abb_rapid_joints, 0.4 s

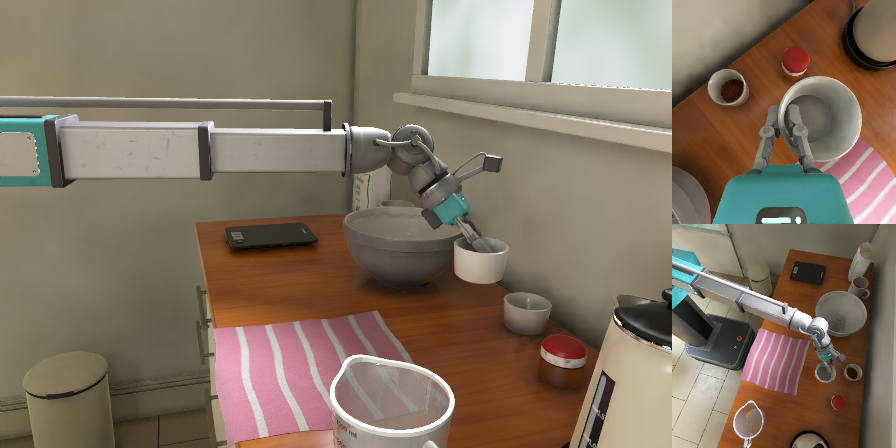R joints 10 183 183 -27 -55 -145, 981 -240 173, 50 -47 -73, -62 -78 8, 7. Torso joints 726. Camera 522 -933 446, 29 92 -28, 96 -29 2
MoveAbsJ [10.1,183.5,183.5,-27.2,-55.2,-145.1], vmax, fine, tool0;
g_MoveTo 6.7;
Set_torso [725.9];

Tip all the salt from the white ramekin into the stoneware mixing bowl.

MoveAbsJ [10.1,183.7,183.7,-27.3,-55.2,-145.0], vmax, fine, tool0;
g_MoveTo 0.0;
Set_torso [677.7];
